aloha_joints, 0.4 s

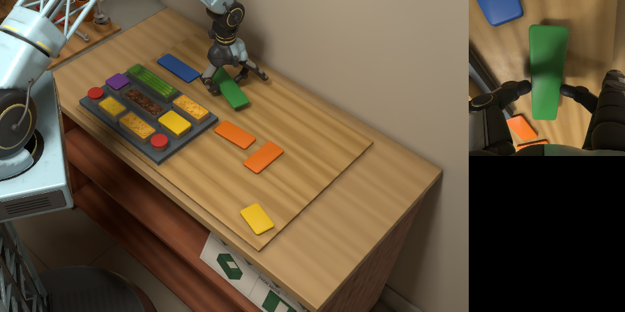R joints -43 60 -11 90 17 30 12, 658 429 48, 4 1 -100, 98 19 4, 50, tips 0 -40 164, 30 114 166, 0 33 160, -30 116 164. Torso joints 641. Base. Camera 280 -861 1243, 20 63 -75, 96 -28 2
[-0.759, 1.048, -0.190, 1.564, 0.304, 0.523, 0.208, 0.33, 0.000, -0.040, 0.164, 0.030, 0.114, 0.166, 0.000, 0.033, 0.160, -0.030, 0.116, 0.164, 0.641, 0.000, 0.000, 0.000]

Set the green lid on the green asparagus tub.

[-0.813, 0.924, -0.208, 1.652, 0.273, 0.560, 0.224, 0.23, 0.000, -0.032, 0.160, 0.030, 0.111, 0.168, 0.000, 0.024, 0.158, -0.030, 0.106, 0.171, 0.641, 0.000, 0.000, 0.000]
